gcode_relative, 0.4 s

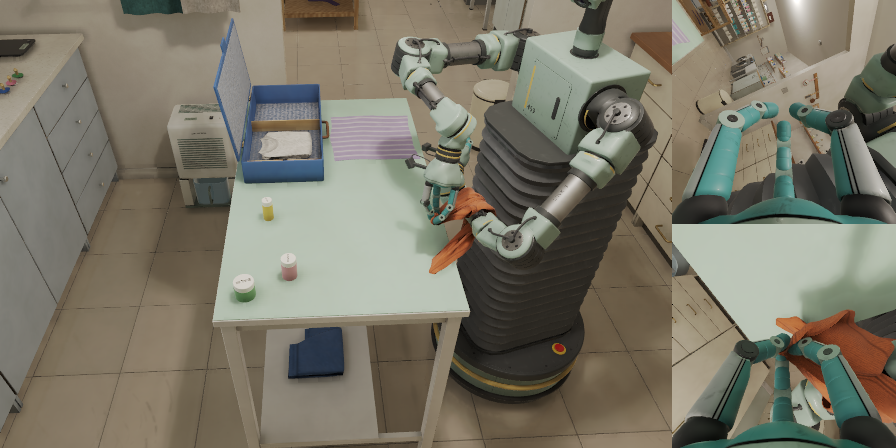R 472 139 968, 26 24 -94, -94 -16 -30, 2, tips 0 0 145, -2 14 143, -12 4 149. L 246 -186 992, -44 -86 24, 25 14 96, 16, tips 0 16 147, 14 -8 147, -13 -8 146. Base. Camera 1008 1060 1855, -22 -72 -66, -96 30 -1

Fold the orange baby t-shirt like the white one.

T1 G91 G1 X-8.7 Y-2.7 Z-0.1 A0.0 B0.0 C0.0 S47.2
T2 G91 G1 X-7.4 Y-2.4 Z0.6 A0.0 B0.0 C0.0 S15.3
